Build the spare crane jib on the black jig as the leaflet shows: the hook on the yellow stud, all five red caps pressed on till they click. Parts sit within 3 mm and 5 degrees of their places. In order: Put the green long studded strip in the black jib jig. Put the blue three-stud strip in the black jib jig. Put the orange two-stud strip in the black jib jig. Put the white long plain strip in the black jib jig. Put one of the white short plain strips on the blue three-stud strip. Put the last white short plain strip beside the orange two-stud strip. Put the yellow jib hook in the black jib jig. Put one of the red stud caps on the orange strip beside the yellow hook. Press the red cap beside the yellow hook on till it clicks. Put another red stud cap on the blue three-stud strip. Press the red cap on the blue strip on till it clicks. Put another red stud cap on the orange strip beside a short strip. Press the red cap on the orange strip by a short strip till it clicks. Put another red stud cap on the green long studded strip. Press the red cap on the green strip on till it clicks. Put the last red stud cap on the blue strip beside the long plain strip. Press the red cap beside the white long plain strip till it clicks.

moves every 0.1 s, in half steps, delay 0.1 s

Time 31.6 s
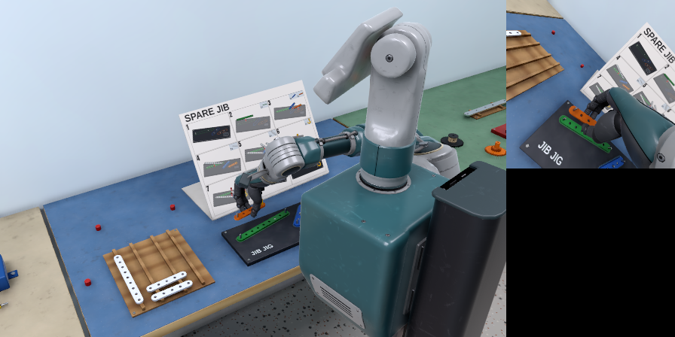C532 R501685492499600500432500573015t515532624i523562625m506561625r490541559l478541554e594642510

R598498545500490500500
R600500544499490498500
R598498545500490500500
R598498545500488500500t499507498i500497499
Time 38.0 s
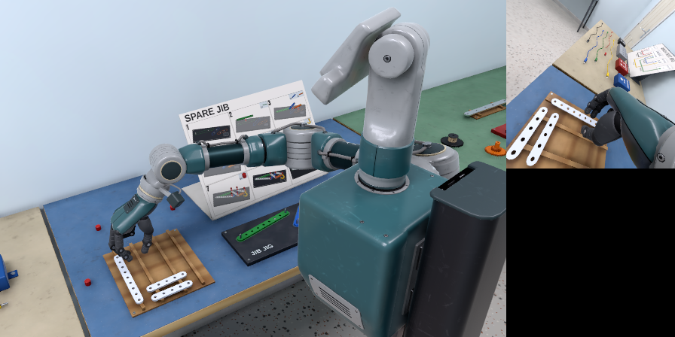C532 R433686452501600500412501453022t515528624i524565625m506565625r490540566l478539560e530641493

R483548490
R498536497
R502518499
R502504499500500500500
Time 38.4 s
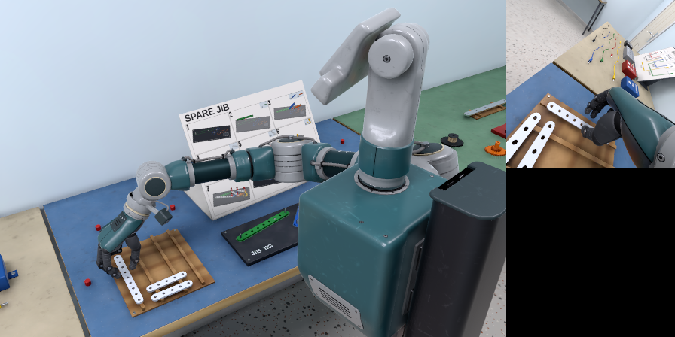C532 R428695449501600500414500449022t515528624i524565625m506565625r490540566l478539560e526646487

hold
hold
R506512501
R507524503
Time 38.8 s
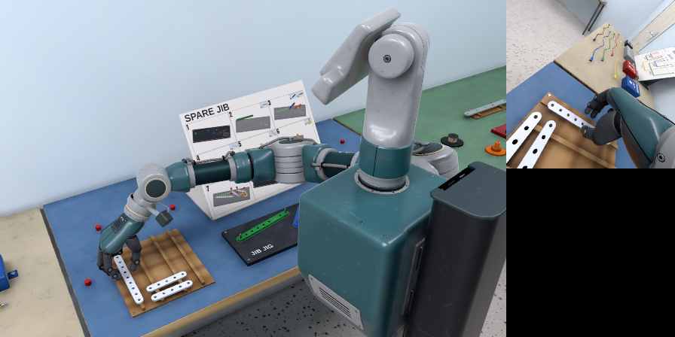C532 R428695449500600500414500449022t515528624i524565625m506565625r490540566l478539560e526647487

R506530501
R502524499
R503516498
hold
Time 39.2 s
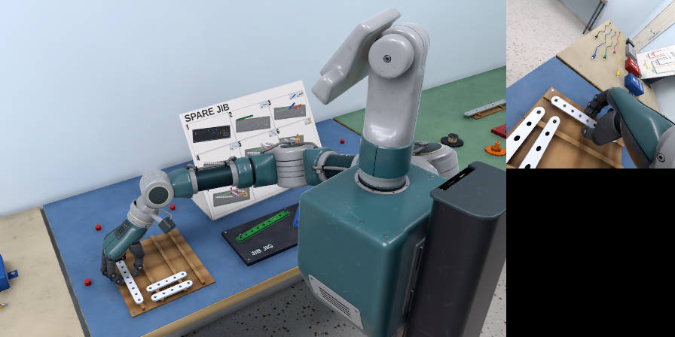C532 R429701450501600500414500449022t515528624i524565625m506565625r490540566l478539560e527649486

hold
hold
R499498498t500505500i500496500m500495500
hold
Rt500505500i500496500m500495500
